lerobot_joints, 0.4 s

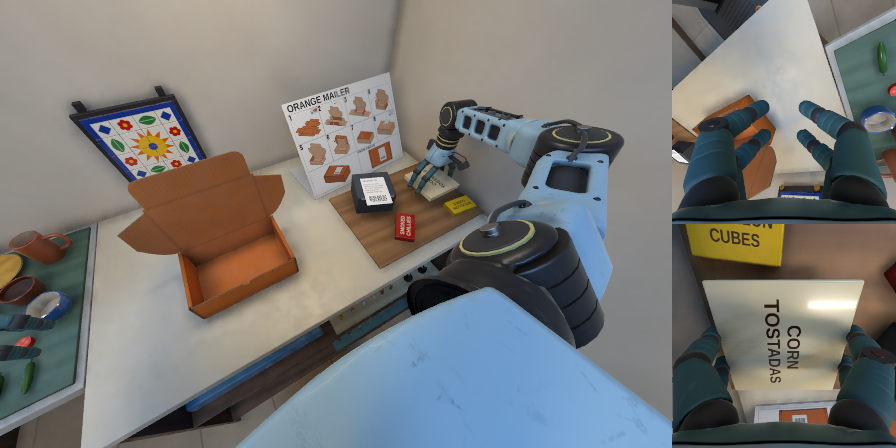R joints 39 87 -54 62 95 -75 -106, 360 -666 62, 0 0 -100, 17 98 0, 112, tips 19 -70 128, 19 69 128, -19 69 128, -19 -70 128. L joints 101 66 -96 102 107 -84 -94, 470 260 201, 0 -26 -97, 64 74 -20, 30, tips 19 23 131, 19 -23 131, -19 -23 131, -19 23 131. Torso joints 736. Base. Head -40 52. Camera 110 -49 579, 47 -39 -79, -64 -77 0
{"right_j1.pos": 39.0, "right_j2.pos": 87.1, "right_j3.pos": -54.1, "right_j4.pos": 62.1, "right_j5.pos": 95.2, "right_j6.pos": -75.2, "right_j7.pos": -106.5, "right_grip.pos": 100, "right_thumb_x.pos": 18.6, "right_thumb_y.pos": -69.9, "right_thumb_z.pos": 128.0, "right_index_x.pos": 18.6, "right_index_y.pos": 69.5, "right_index_z.pos": 128.3, "right_middle_x.pos": -18.6, "right_middle_y.pos": 69.2, "right_middle_z.pos": 128.5, "right_ring_x.pos": -18.6, "right_ring_y.pos": -70.0, "right_ring_z.pos": 127.8, "left_j1.pos": 100.9, "left_j2.pos": 65.9, "left_j3.pos": -96.1, "left_j4.pos": 102.3, "left_j5.pos": 107.2, "left_j6.pos": -83.8, "left_j7.pos": -94.0, "left_grip.pos": 27, "left_thumb_x.pos": 18.6, "left_thumb_y.pos": 22.9, "left_thumb_z.pos": 131.0, "left_index_x.pos": 18.6, "left_index_y.pos": -23.0, "left_index_z.pos": 131.1, "left_middle_x.pos": -18.6, "left_middle_y.pos": -22.8, "left_middle_z.pos": 131.2, "left_ring_x.pos": -18.6, "left_ring_y.pos": 23.1, "left_ring_z.pos": 130.7, "t1.pos": 736.2, "forward.pos": 0.0, "left.pos": 0.0, "turn_left.pos": 0.0, "pan.pos": -39.9, "tilt.pos": 52.0}

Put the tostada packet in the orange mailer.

{"right_j1.pos": 39.5, "right_j2.pos": 87.4, "right_j3.pos": -53.7, "right_j4.pos": 62.2, "right_j5.pos": 95.0, "right_j6.pos": -76.3, "right_j7.pos": -106.5, "right_grip.pos": 96, "right_thumb_x.pos": 18.6, "right_thumb_y.pos": -61.2, "right_thumb_z.pos": 130.4, "right_index_x.pos": 18.6, "right_index_y.pos": 56.1, "right_index_z.pos": 132.4, "right_middle_x.pos": -18.6, "right_middle_y.pos": 54.9, "right_middle_z.pos": 132.7, "right_ring_x.pos": -18.6, "right_ring_y.pos": -56.3, "right_ring_z.pos": 132.3, "left_j1.pos": 100.9, "left_j2.pos": 66.0, "left_j3.pos": -96.1, "left_j4.pos": 102.3, "left_j5.pos": 107.2, "left_j6.pos": -83.8, "left_j7.pos": -94.0, "left_grip.pos": 26, "left_thumb_x.pos": 18.6, "left_thumb_y.pos": 23.4, "left_thumb_z.pos": 131.2, "left_index_x.pos": 18.6, "left_index_y.pos": -23.0, "left_index_z.pos": 131.6, "left_middle_x.pos": -18.6, "left_middle_y.pos": -23.2, "left_middle_z.pos": 131.7, "left_ring_x.pos": -18.6, "left_ring_y.pos": 23.5, "left_ring_z.pos": 130.8, "t1.pos": 736.2, "forward.pos": 0.1, "left.pos": 0.0, "turn_left.pos": 0.0, "pan.pos": -39.9, "tilt.pos": 52.0}
